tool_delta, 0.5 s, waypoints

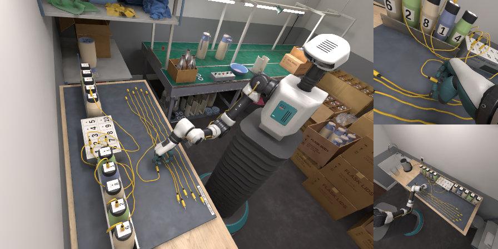R 50 811 537, 9 96 -25, -94 0 -34, 8, tips 17 30 106, 18 62 107, 6 44 74, -9 40 66, -22 39 59. Base. Camera 870, 15 68 71, 98 -21 0

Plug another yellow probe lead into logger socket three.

R497510513500500500502t501499501i500503501m499499501r500500500l500500501 B500500500
